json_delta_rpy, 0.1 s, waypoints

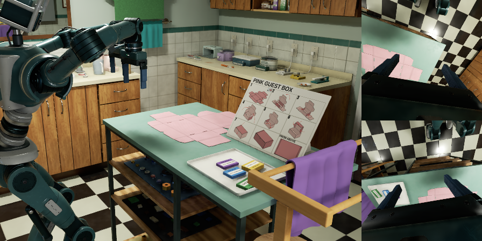R 334 -346 310, 0 0 -100, 0 100 0, 110. L 480 17 274, 0 0 -100, 0 100 0, 110. Base. Camera -437 -1563 641, 60 73 -32, 77 -63 0

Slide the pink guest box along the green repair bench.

{"right": {"position": {"x": 0.3, "y": -0.3, "z": -0.1}}, "left": {"position": {"x": 0.3, "y": -0.3, "z": 0.0}}, "base": {"forward": 61.0, "left": -65.7, "turn_left": -2.3}}
